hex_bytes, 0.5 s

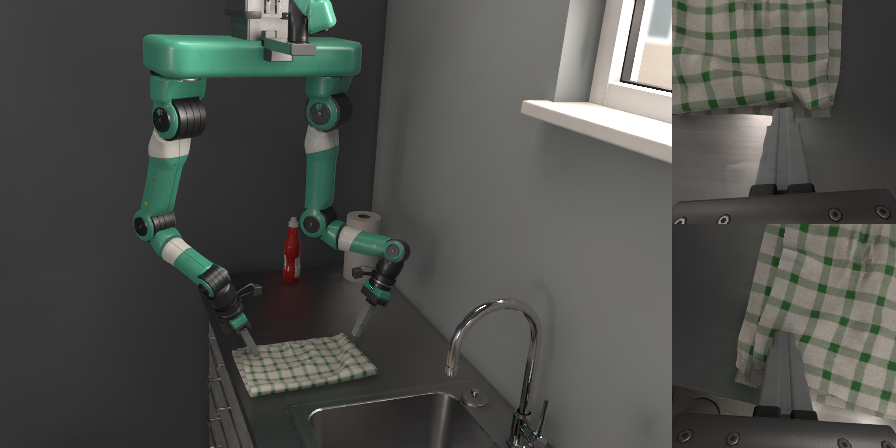R -160 909 1584, 40 89 22, 48 0 -88, 0. L 105 878 1659, -38 91 -19, -45 -1 89, 0. Base. Camera 927, 2 33 94, 100 -6 0

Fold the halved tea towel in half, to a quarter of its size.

8007FF800800800800FFF7ED81592F800800800FEA800800800
